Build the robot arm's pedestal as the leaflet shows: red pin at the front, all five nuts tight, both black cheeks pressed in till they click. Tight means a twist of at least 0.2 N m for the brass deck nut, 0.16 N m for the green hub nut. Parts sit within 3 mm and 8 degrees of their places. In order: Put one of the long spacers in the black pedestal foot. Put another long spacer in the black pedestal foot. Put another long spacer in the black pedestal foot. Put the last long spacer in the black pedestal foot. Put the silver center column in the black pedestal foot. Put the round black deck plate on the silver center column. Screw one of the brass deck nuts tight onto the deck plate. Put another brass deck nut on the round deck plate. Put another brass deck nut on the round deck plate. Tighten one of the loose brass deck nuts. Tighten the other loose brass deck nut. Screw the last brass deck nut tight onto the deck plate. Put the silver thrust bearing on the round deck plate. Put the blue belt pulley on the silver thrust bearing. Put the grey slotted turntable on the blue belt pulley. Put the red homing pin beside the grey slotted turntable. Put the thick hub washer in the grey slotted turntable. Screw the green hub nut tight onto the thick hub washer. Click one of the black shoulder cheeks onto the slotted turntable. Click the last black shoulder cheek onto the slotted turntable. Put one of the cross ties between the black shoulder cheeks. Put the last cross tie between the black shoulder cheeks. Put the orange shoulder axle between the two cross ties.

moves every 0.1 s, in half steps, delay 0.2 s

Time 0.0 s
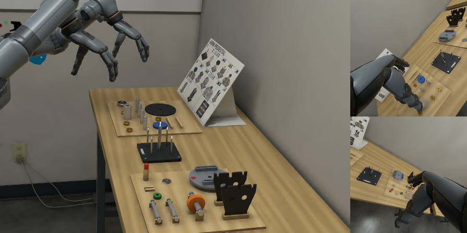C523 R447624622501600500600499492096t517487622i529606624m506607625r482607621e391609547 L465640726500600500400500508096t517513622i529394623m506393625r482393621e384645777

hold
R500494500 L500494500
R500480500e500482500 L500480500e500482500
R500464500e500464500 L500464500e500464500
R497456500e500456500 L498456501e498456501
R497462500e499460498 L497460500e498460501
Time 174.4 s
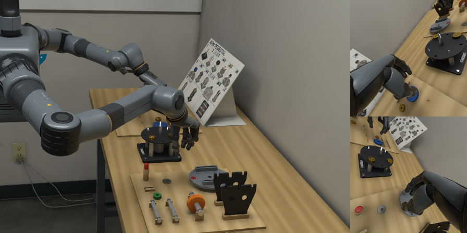C523 R516682624501600499559501581030t517524624i526569625m506570625r487540567e438637542 L489688725504600497406505534038t517480624i526426625m506426625r487460567e383639780

L435524581500536500500
L431524580500534500500
L430524575501534502500
L436522567501530502500
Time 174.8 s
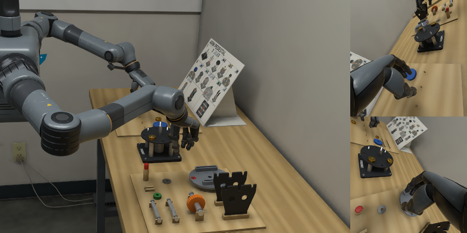C523 R516682624501600499559501581030t517524624i526569625m506570625r487540567e438637542 L475693743504600496419505558038t517480624i526426625m506426625r487460567e369624782

L444520558500526503500
L456524544500522503500
L468530531500516503500
L481530518500508503500
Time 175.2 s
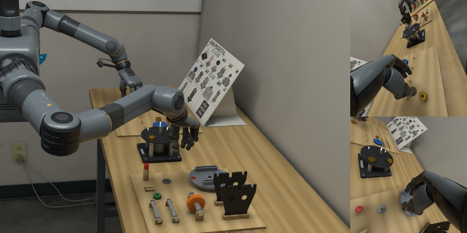C523 R516682624501600499559501581030t517524624i526569625m506570625r487540567e438637542 L463697757504600496432505574038t517480624i526426625m506426625r487460567e364618781

L491528508501504502500
L496518501
hold
hold
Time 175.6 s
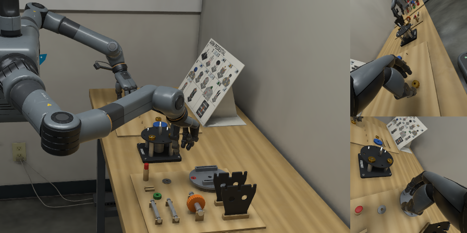C523 R516682624501600499559501581030t517524624i526569625m506570625r487540567e438637542 L459703760503600496437505578038t517480624i526426625m506426625r487460567e364621781

hold
hold
L499510498t500494500i499507500m500505500
L499522496
L499526496t500494500i499507500m500505500
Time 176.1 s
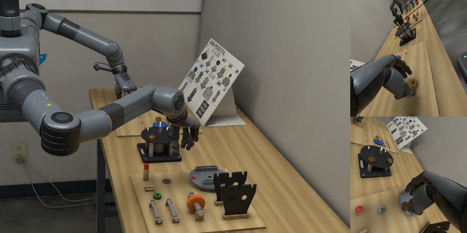C523 R516682624501600499559501581030t517524624i526569625m506570625r487540567e438637542 L459704760503600496437504578036t517479624i526427625m506427625r487460567e364622781

L499520498t500495500i499507500m500505500e507512502
L500512500500502500500t500495500i499507500m500505500e506502501
Li499507499m500505500e503502500
L500502500500500500500t500494499i499508499m500505500
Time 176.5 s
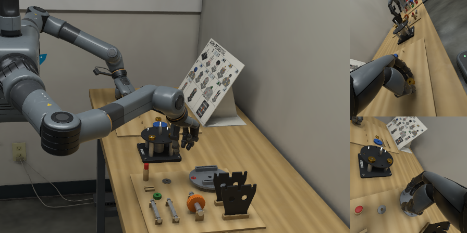C523 R516682624501600499559501581030t517524624i526569625m506570625r487540567e438637542 L459708760502600496437504578023t517473624i525435625m506433625r487460567e365624781

Lt500499499i500502499m500505500
L500502500t500497499i500502499m500501499
Lt500493499i500503499m500501499r500500499
Lt501488497i500505498m500502498r500500497
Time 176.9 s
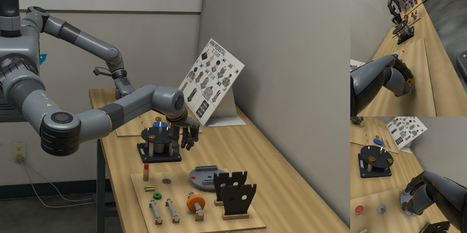C523 R516682624501600499559501581030t517524624i526569625m506570625r487540567e438637542 L459709759502600496437504578018t517473624i525439625m506437625r487460567e365624781

Lt501487497i499507498m500504498
Lm500505498r500500497
Lr500500497
Lr500500497
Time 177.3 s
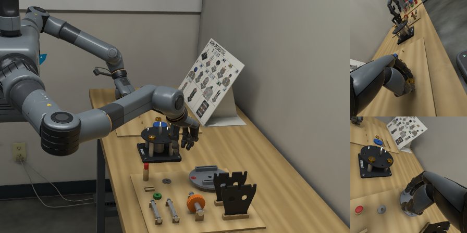C523 R516682624501600499559501581030t517524624i526569625m506570625r487540567e438637542 L459709760502600496437504578016t517471624i525439625m506437624r487460564e365624781

Lr500500497
hold
Lr500499497
L502498499
L503482497
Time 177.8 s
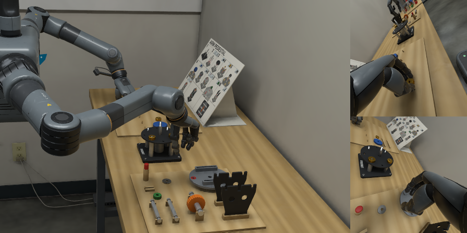C523 R516682624501600499559501581030t517524624i526569625m506570625r487540567e438637542 L459709760502600496437504578016t517471624i525440625m506437624r487460560e365624781

L507462497500498500500r500499498
L518444488500492500500
L529442476500486500500
L547458462500480500500
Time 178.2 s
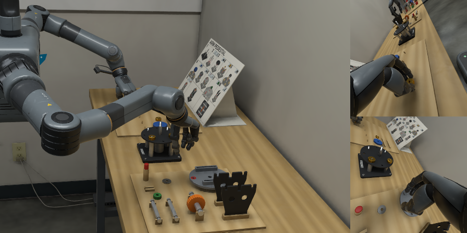C523 R516682624501600499559501581030t517524624i526569625m506570625r487540567e438637542 L460703759502600496436504577016t517471624i525440625m506437624r487458557e365620781

L561476451500474500500
L573486441500468500500
L577486433500462497500
L573484425500460497500
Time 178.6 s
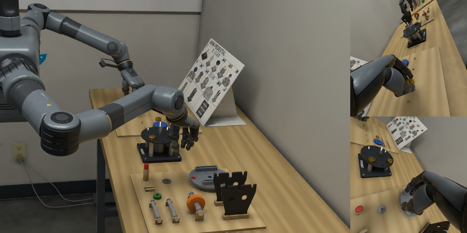C523 R516682624501600499559501581030t517524624i526569625m506570625r487540567e438637542 L471695750502600497424503565016t517471624i525440625m506437624r487458556e370624782

L567482420500462497500
L555484419500462497500
L546484417500460497500
L534484415500460497500
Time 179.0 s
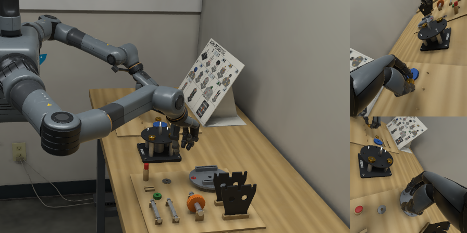C523 R516682624501600499559501581030t517524624i526569625m506570625r487540567e438637542 L485692734503600498409503542016t517471624i525440625m506437624r487458556e382637780

L525484413502460499500
L514484409500460500500
L504484407500462500500
L494484404502462499500
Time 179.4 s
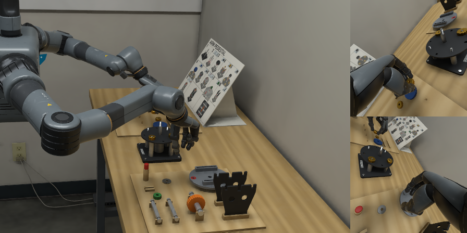C523 R516682624501600499559501581030t517524624i526569625m506570625r487540567e438637542 L492689716504600499401504513016t517471624i525440625m506437624r487458556e396651774

L487484405502462499500e577536443
L483486413500466500500e573526441
L484490423500470500500e563524441
L485496440500476500500e549518450
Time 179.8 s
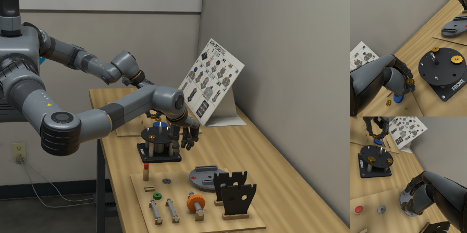C523 R516682624501600499559501581030t517524624i526569625m506570625r487540567e438637542 L490685695504600501401505485016t517471624i525440625m506437624r487458556e411659762

L489500458500484500500
L494508477500492500500
L496514488
L497512497
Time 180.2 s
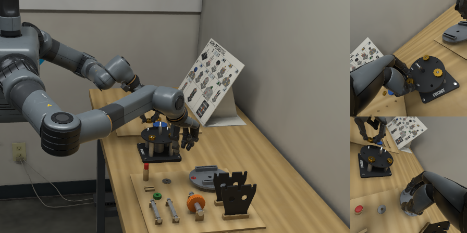C523 R516682624501600499559501581030t517524624i526569625m506570625r487540567e438637542 L487685684505600502405505469016t517471624i525440625m506437624r487458556e419662753

hold
hold
L500500500500498500500
hold
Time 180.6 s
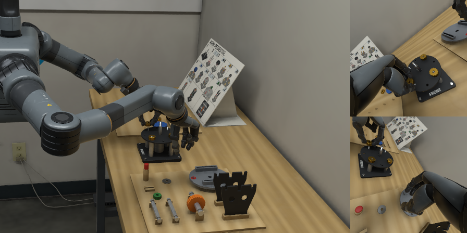C523 R516682624501600499559501581030t517524624i526569625m506570625r487540567e438637542 L487687683505600502405505469016t517471624i525440625m506437624r487458556e419663753

hold
L500504500498500501500t503488497r500499500
L503508500497500503500
L503510500497500503500
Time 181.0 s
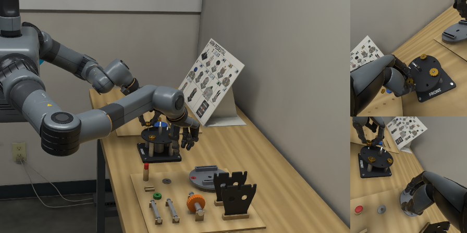C523 R516682624501600499559501581030t517524624i526569625m506570625r487540567e438637542 L487687683505600502405505468016t517471624i525440625m506437624r487458556e419663752

L500510500497500503500
L499510498
L500510500
L500508500
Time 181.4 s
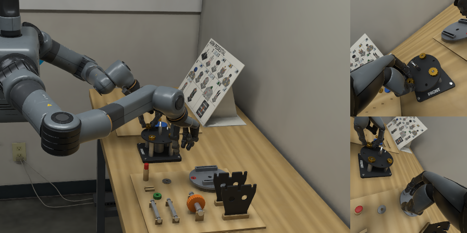C523 R516682624501600499559501581030t517524624i526569625m506570625r487540567e438637542 L487689683502600499405502468016t518471624i525439625m506437624r486457556e418664752

L500506500t500489497m500504499
hold
hold
L500500500t501491498i500505498m500503499
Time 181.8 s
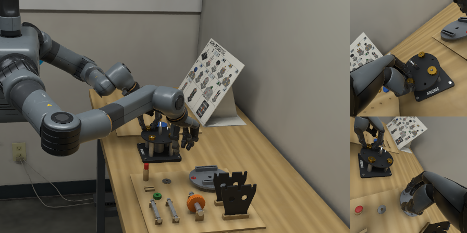C523 R516682624501600499559501581030t517524624i526569625m506570625r487540567e438637542 L487691683503600499405502468016t518471624i525439625m506437624r486457556e417664752

Lt500497500i500502500m500501500
R496498508500498500500 L500498500t500501500i500499500m500499500
R491498518500496500500 L500496500t500501500i500499500
R484496531500492500500 L498484501t500502500i500498500m500498500
R475492546500488500500 L500472503t500502500i500498500m500497500
R465490565500484500500 L502466506500504500500t500505500i501493500m500494500r500501502
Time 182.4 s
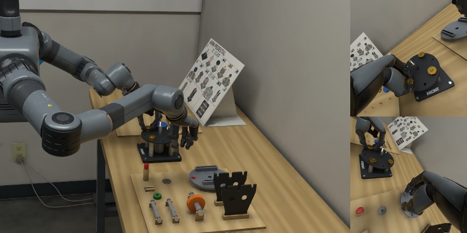C523 R515682626501600499557501582030t517524624i526569625m506570625r487540567e439638543 L487690683502600499405502468019t517473624i525438625m506436625r486457556e418664752

R459490580500480500500 L504468515500508500500t500510500i501487500m500489500r500501505
R455488591500476500500 L510478531500512500500t500513500i502484500m500486500r500503507
R450488594500476500500 L515492544500518500500m500490500r500502507
R449486596500476500500 L517496559500524500500t500505499r500501505
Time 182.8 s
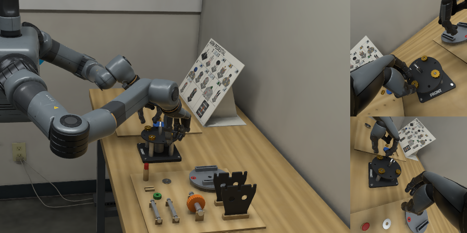C523 R507680641501600499546501589030t517524624i526569625m506570625r487540567e446642549 L488683685503600499404502472034t517479624i526429625m506428625r487458560e417661755

R449486596500476500500 L518492570500530500500r500500503e452468555
R450486594500476500500 L517492579501534502500e447462556
R454488592500476500500 L514492581501536502500r500500501e444462551
R459494582502478499500 L507494582500536500500e441462545
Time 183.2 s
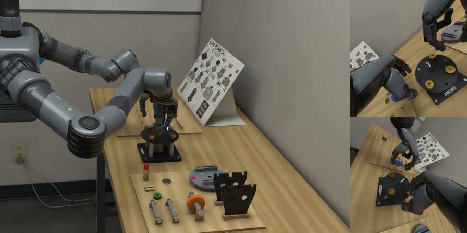C523 R497677662501600498529501596030t517524624i526570625m506570625r487540567e455646561 L492682698502600499400502491050t517486623i527420625m506420625r487460566e408655766

R463506569503482500500 L500492580500536500500
R472530551501486502500 L492492576501536502500
R481552536500490500500 L487492573501534502500
R490552519 L484492562501530502500
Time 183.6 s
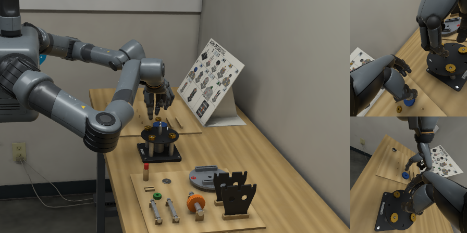C523 R490677678501600499516501599030t517524624i526570625m506570625r487540567e460648571 L494681713501600499401501515050t517486623i527420625m506420625r487460566e399649773

R495540507 L483494552501526502500
R498522501 L487500539500522500500
L490506529500516500500
L494510518
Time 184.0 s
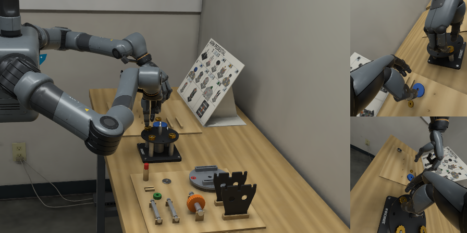C523 R487688683501600499511501599030t517524624i526570625m506570625r487540567e460653575 L490679728500600500408500539050t517486623i527420625m506420625r487460566e388640779

L498514507500502500500
L500510503
L500504500
hold
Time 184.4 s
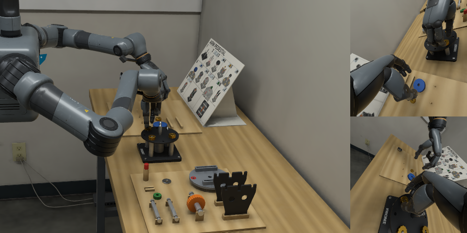C523 R487688683501600499511501599030t517524624i526570625m506570625r487540567e460653575 L489681731500600500410500544050t517486623i527420625m506420625r487460566e386640779

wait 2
R500508500
R502516499501498502500
R502520499
R500518500
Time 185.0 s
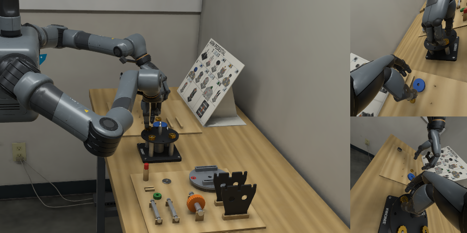C523 R487689683501600499511501599030t517524624i526570625m506570625r487540567e460654575 L489682731500600500410500544050t517486623i527420625m506420625r487460566e386640779

R499512506
R500504510
R492500519
R483498527
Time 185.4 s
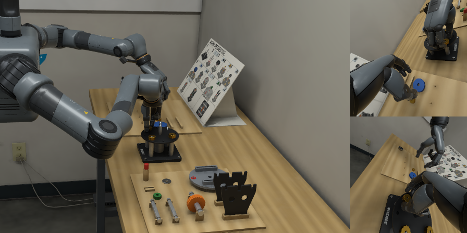C523 R487692683500600499511501599030t517524624i526570625m506570625r487540567e459655576 L489682731500600500410500544050t517486623i527420625m506420625r487460566e386640779

R482498532
R495500538t501507499
R514500543t500511499
R531498542t498513498 L501502504
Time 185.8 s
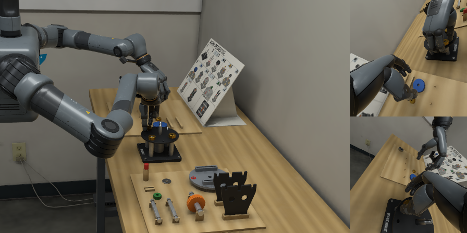C523 R485692687500600499511501599038t517515624i526570625m506570625r487540567e460656579 L490681731500600500410500544050t517486623i527420625m506420625r487460566e386640779

R549500512t495511498 L503502503
R549502478t497502499
R523500455t499497501
R491498451
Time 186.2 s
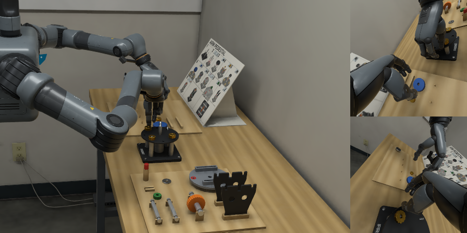C523 R492692693500600499511501599026t517528623i526570625m506570625r487540567e463655585 L489682732500600500410500544050t517486623i527420625m506420625r487460566e386640779

R471498467
R464500488t501498500 L500500500
R464500506
R465500518t504502500
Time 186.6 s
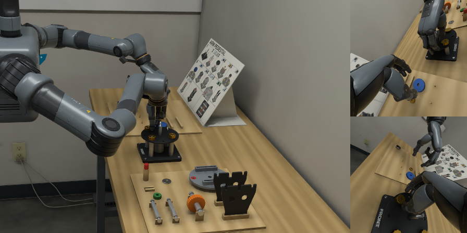C523 R490692685501600500511500599030t514523624i526570625m506570625r487540567e460655577 L489681731500600500410500544050t517486623i527420625m506420625r487460566e386640779

R477500529t505505500e508498519
R492498538t505509499
R513498544t503511499 L498500504
R531500542t500513498
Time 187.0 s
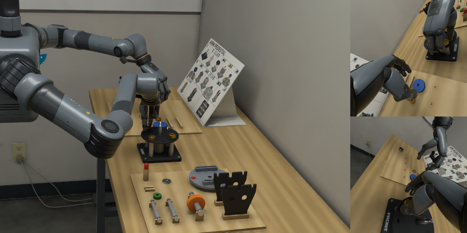C523 R485692688501600499511501599039t518515625i526570625m506570625r487540567e461655580 L489681731500600500410500544050t517486623i527420625m506420625r487460566e386640779

R547500513t496509499
R548500479t497501500 L503502497
R524498457t498497501
R492498452
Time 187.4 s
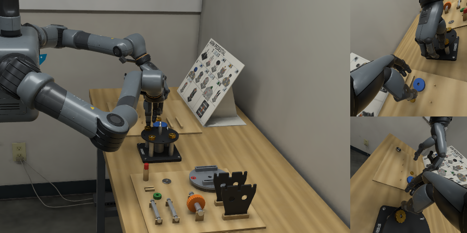C523 R492692693500600499510501599026t519528623i526570625m506570625r487540567e463654584 L489682732500600500410500544050t517486623i527420625m506420625r487460566e386640779

R471498467t499497500
R461500487
R463500505t502499500
R468500518
